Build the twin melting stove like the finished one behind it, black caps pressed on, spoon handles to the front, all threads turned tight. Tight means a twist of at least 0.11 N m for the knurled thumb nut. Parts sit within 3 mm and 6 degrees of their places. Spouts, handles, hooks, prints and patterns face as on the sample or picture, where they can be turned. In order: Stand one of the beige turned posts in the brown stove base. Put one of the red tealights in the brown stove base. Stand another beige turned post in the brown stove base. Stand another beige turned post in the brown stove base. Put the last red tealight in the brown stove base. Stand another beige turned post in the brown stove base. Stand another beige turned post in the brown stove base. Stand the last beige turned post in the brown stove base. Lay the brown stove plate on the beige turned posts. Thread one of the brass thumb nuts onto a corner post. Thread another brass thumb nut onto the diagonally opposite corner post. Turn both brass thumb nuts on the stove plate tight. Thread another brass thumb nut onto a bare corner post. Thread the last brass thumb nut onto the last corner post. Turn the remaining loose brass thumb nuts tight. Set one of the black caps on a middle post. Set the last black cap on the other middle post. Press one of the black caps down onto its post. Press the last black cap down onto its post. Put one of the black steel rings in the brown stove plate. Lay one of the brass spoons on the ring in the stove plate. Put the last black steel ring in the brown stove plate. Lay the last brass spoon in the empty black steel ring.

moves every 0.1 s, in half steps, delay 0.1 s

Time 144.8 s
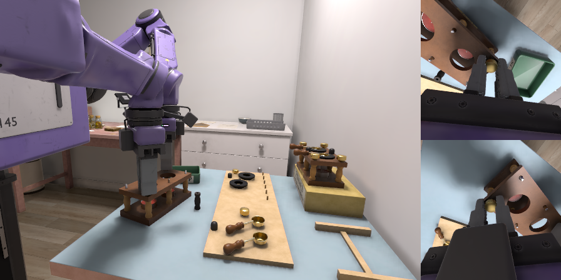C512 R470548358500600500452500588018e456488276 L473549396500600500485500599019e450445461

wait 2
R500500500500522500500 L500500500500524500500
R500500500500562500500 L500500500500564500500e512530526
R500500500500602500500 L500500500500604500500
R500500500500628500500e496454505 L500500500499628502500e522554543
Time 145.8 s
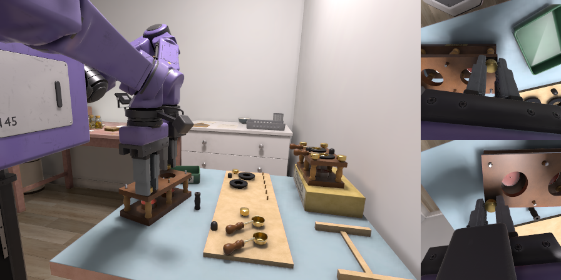C512 R470549358500600500531500595018e455479277 L473549396500600500562500579019e454455467

R500500500500642500500 L498500499498642499500
R500500500498642499500e490446517 L498500499500642500500e512548521
R500500500498642499500 L498500499500642500500
R500500500498642499500e487446523 L498500499500642500500
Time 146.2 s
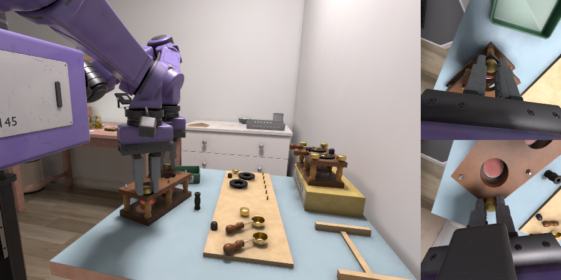C512 R470549358500600500592500539019e454470279 L473549396500600500600500504019e456462472

R502500501501620498500 L497500501500620500500
R502500501501578498500 L497500501500578500500
hold
hold
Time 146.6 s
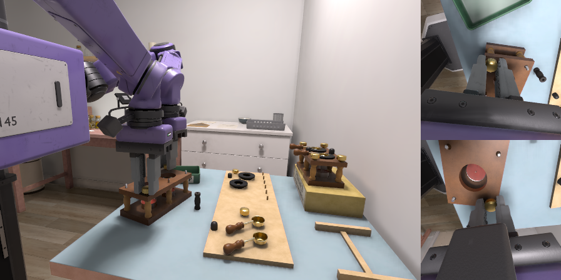C512 R470549358500600500598500480019e452463282 L473549396500600500585500448019e457468474

hold
hold
R502500501500546500500e494484508 L498500499501502503500
R502500501500590500500
R502500501500630500500e479448530
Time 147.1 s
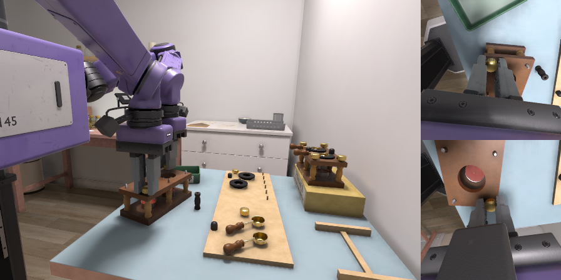C512 R470549358500600500597500474018e451462283 L473549396500600500584500445019e457468474

R503500499498638499500
R503500499498606499500 L497500501500500500500
Re489476515
R501498498501524498500
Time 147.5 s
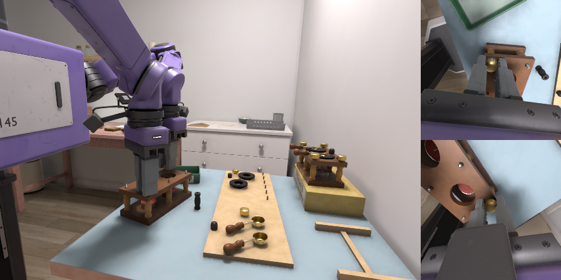C512 R470549358500600500564500423019e448453288 L473549396500600500584500445019e457468474

hold
hold
hold
R501498498500540500500e493486510
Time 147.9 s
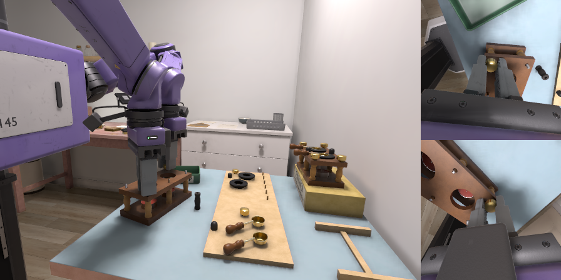C512 R470549358500600500550500413018e447452289 L473549396500600500584500445019e457468474

R501500498500572500500
R501500498498574499500
R501500498498548499500
hold
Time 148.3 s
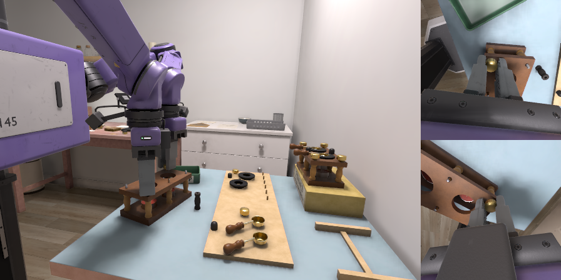C512 R470549358500600501525501403019e446449291 L473549396500600500584500445019e457468474

hold
hold
hold
R501498498500544500500e491486514
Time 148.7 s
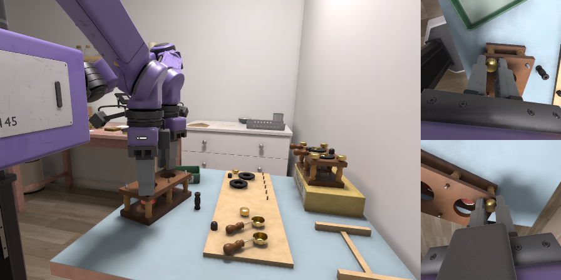C512 R470549358500600500516500401018e445448292 L473549396500600500584500445019e457468474

R501498498500590500500
R501498498500630500500e468454549
R499498497498638499500
R499498497498604499500 L499500502
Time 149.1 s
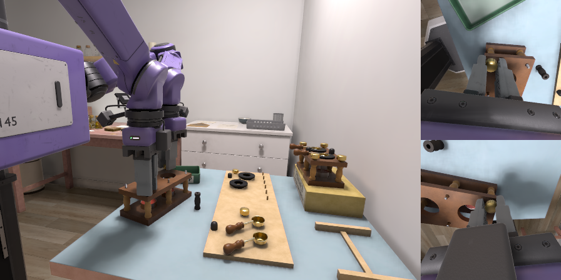C512 R470549358500600501491501400019e443444296 L473549395500600500583500445019e457468474

R498500499498560499500
hold
R502500501
hold
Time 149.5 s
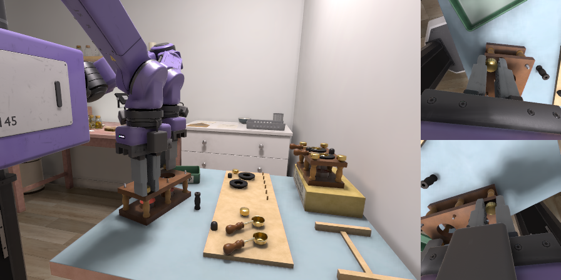C512 R470549358501600500440500420018e439439302 L473549396500600500583500445019e457468474

hold
R500500500502500501510 L498500499500500500510
R500498500502500501509 L498500499500500500509
hold
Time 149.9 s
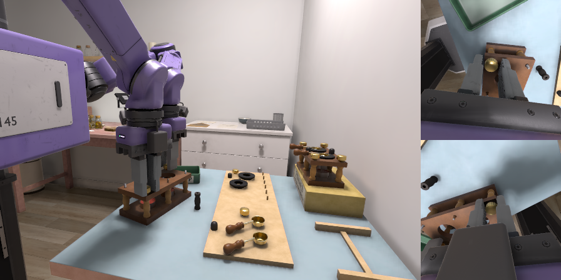C512 R470549358500600500439500420028e439439302 L473549396500600500583500445029e457468474

hold
hold
hold
R499500502500460500500e514516480 L502500501500460500500e499496497
R497500501500420500500 L502500501500420500500
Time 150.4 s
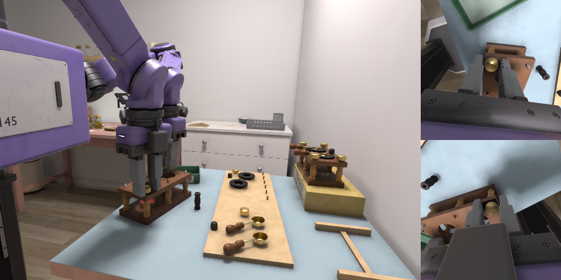C512 R470549358500600500440500420027e439439302 L473549396500600500584500445028e457468474

R497500503500386500500e534544450 L502500501500386500500
R497500501500372500500 L501500498500372500500
R497500501500370500500e535552448 L500500500500370500500e492464483
R497500501500368500500 L500500500500368500500
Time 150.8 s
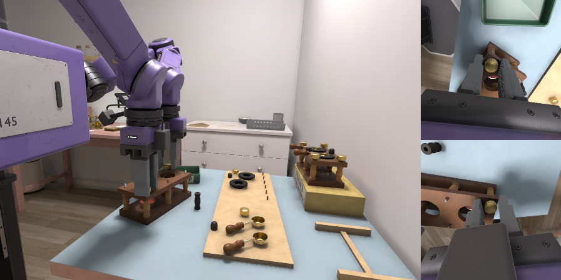C512 R470549358500600500485500401027e443445295 L473549396500600500600500491028e457464473

R497500501500368500500e529554456 L499500502500368500500e489462482
R497500501500374500481 L502500501500374500482
R497500501500408500500 L500498500500408500500
L500498500500446500500
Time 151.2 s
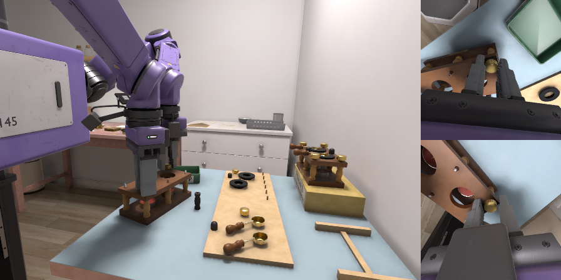C512 R470549358500600500560500420018e448453288 L473549396500600500576500565019e455458470

hold
hold
hold
hold
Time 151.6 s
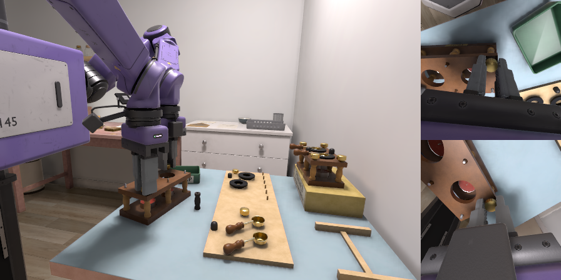C512 R470549359500600500571500430018e449455287 L473549396500600500565500576019e454455468

hold
R498500499500542500500e496488509 L500498500500500500500
R498500499500580500500
R500500500500582500500 L500500500
R500500500500556500500
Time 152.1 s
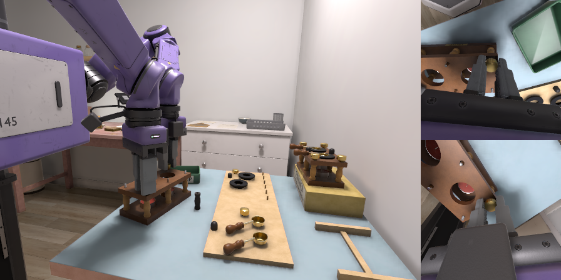C512 R469549359500600500559500420018e448454288 L473549396500600500565500576019e454455468

hold
hold
R501500498
hold
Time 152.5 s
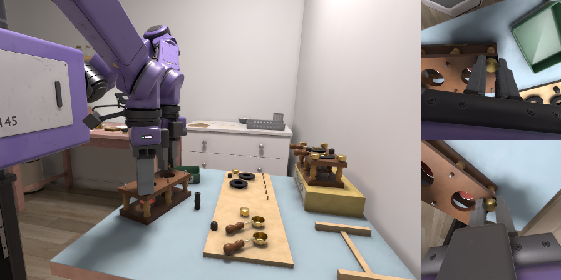C512 R469549359500600500539500408018e447451290 L473549396500600500565500576019e454455468

R501500498498514499500 L500498500500514500500e502510505
R501500498498538499500e492488512 L500500500500540500500
R501500498498564499500 L498500499500552500500
R500500500500578500500 L497500501500542500500
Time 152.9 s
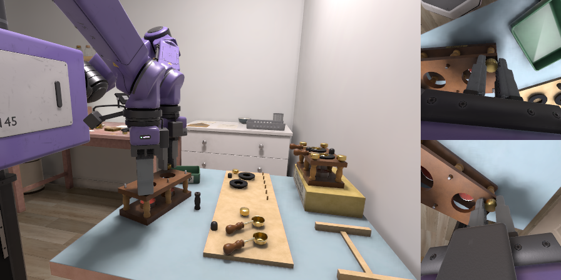C512 R469549359500600500529500404019e446450291 L474549396500600500572500569019e454456469

R500500500500570500500
R500500500500546500500
hold
hold
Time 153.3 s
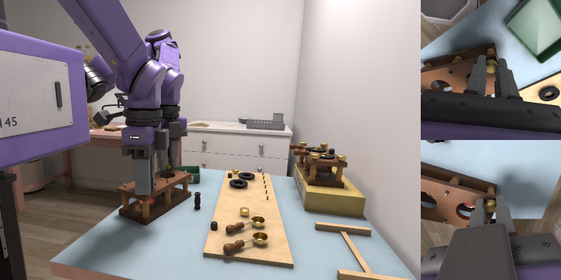C512 R469549359500600500496500400018e444446295 L473549396500600500581500558019e455458470

hold
hold
L500500500500546500500
L500500500500592500500e509532513
L500500500500632500500
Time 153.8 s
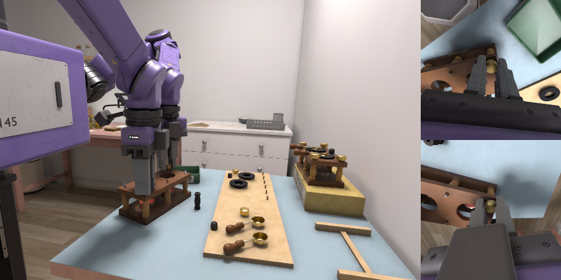C512 R469549359500600500494500400018e444445295 L473549396500600500581500558019e455458470

L498500499499640502500e512548521
L498500499499606502500
L498500499500562500500
L498500499500526500500
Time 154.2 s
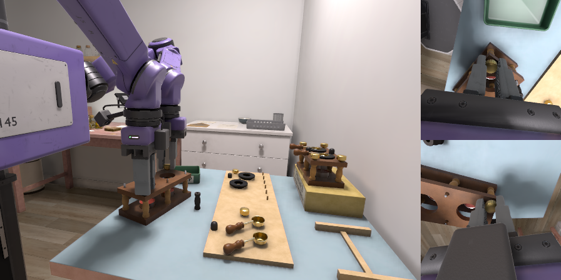C512 R469549359500600500494500400018e444445295 L473549396500600500600500498019e457465473

hold
hold
hold
L500500500500546500500
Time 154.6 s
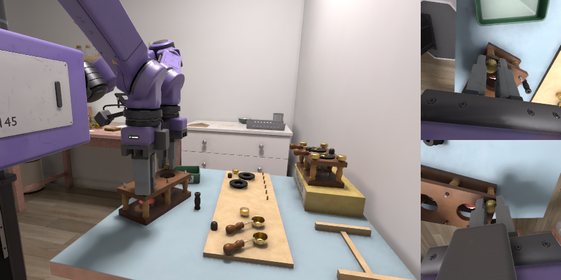C512 R469549359500600500494500400018e444445295 L473549396500600500598500481019e457466473

L500500500500582500500e505524509
L500500500500584500500
L500500500500554500500
hold
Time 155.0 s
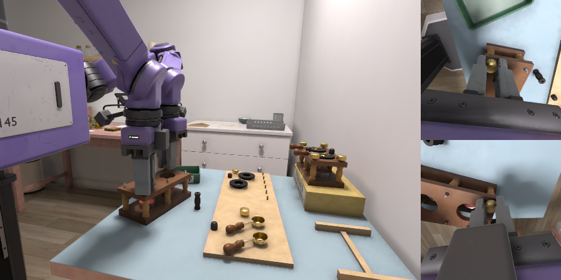C512 R469549359500600500494500400018e444445295 L473549396500600500586500448019e457468474

hold
hold
hold
L498500499500532500500
L498500499500556500500
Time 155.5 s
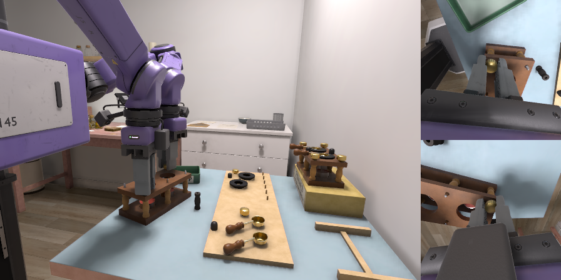C512 R469549359500600500494500400018e444445295 L473549396500600500583500444019e457469475

L498500499500558500500
L499500502
hold
hold
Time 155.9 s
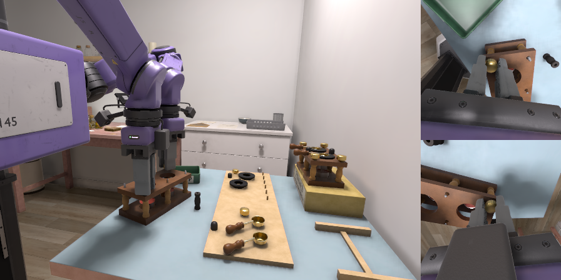C512 R469549359500600500494500400018e444445295 L473549396500600500566500425019e458470475

hold
hold
L500500500502546501500e505516503
L500500500502592501500
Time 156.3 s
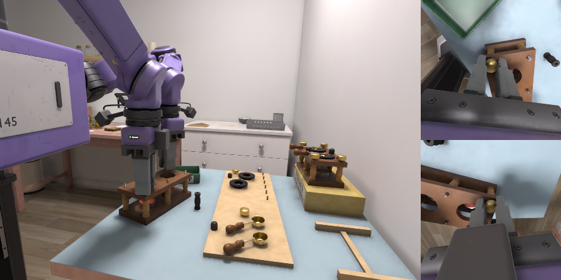C512 R469549359500600500494500400018e444445295 L473549396500600500564500423019e458470475

L500500500500630500500
L500500500500638500500e505534509
L499500502500604500500
L499500502500562500500
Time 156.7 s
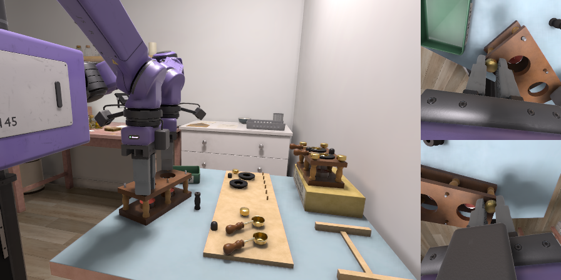C512 R469549359500600500493500400018e444445295 L473549396500600500506500400019e458474476

hold
hold
hold
hold
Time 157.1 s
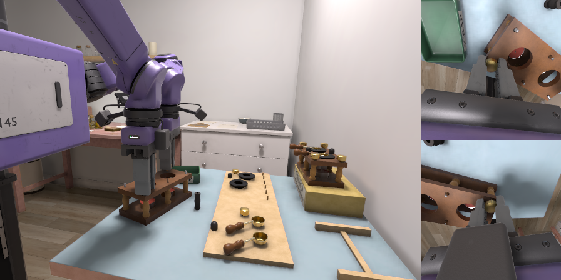C512 R469549359500600500493500400018e443445295 L473549396500600500489500401019e458476477

R500500500500500500512 L500500500500500500513
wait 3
L500500500
hold
hold
R498486499e496498489 L500486500
R503470499500494500500e494496484 L504470502500494500500
